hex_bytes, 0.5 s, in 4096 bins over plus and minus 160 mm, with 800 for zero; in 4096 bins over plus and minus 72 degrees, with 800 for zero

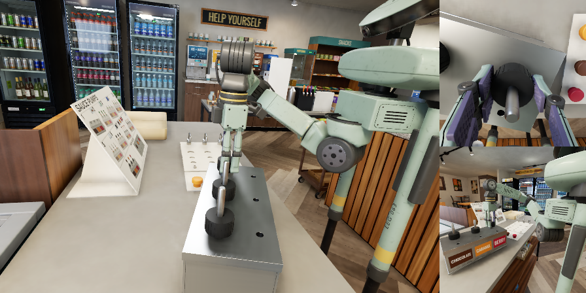R 37 238 562, -1 100 -1, -18 1 98, 46. Base. Camera 397, 3 34 94, 100 -8 0

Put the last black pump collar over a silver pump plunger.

8057FA8047F97F8DC0B0F800800800
